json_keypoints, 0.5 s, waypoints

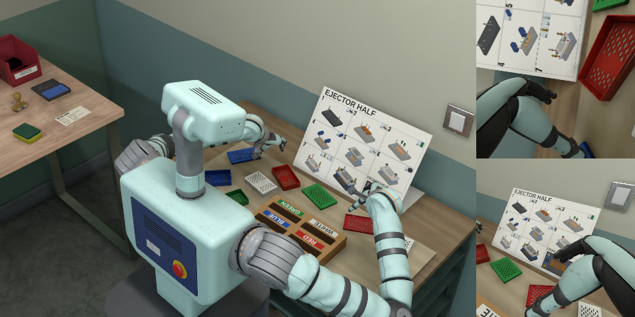R 486 -157 208, 4 61 -79, 99 11 13, 78, tips 13 -7 104, 18 82 106, 3 86 105. L 600 286 76, 18 38 -91, -90 43 0, 80, tips 13 7 104, 18 -86 105, 3 -86 105. Base. Camera -638 -813 1353, 55 56 -62, 70 -71 -2
{"right": {"points": [481.7, -230.4, 303.0, 437.9, -162.7, 201.5, 534.6, -151.8, 214.5], "thumb": [12.8, -6.8, 104.4], "index": [17.5, 82.1, 106.4], "middle": [3.4, 86.0, 105.2]}, "left": {"points": [578.6, 240.2, 184.2, 555.1, 307.8, 75.7, 645.4, 265.0, 75.5], "thumb": [12.9, 6.9, 104.4], "index": [17.7, -85.6, 105.4], "middle": [3.5, -85.9, 105.3]}, "base": [0.0, 0.0, 0.000]}

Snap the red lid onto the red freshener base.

{"right": {"points": [481.7, -230.7, 302.9, 437.7, -163.0, 201.3, 534.9, -152.1, 214.5], "thumb": [12.7, -6.9, 104.3], "index": [17.8, 85.5, 105.3], "middle": [3.4, 86.4, 105.2]}, "left": {"points": [575.7, 176.4, 180.6, 552.3, 243.9, 72.0, 642.6, 201.2, 72.0], "thumb": [12.8, 6.8, 104.3], "index": [17.8, -86.5, 105.3], "middle": [3.4, -86.3, 105.3]}, "base": [0.0, 0.1, 0.000]}
